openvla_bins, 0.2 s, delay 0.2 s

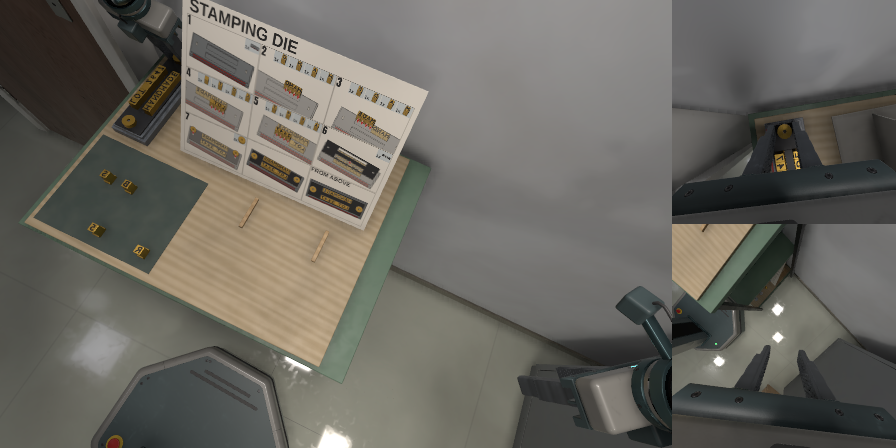R 290 215 500, -11 33 94, 98 -13 16, 50. L -345 -367 797, 3 8 100, 89 45 -7, 32. Base. Camera 717, 10 -34 -94

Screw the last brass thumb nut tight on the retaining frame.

128 128 128 128 128 128 100 129 128 128 131 123 116 0 128 128 128
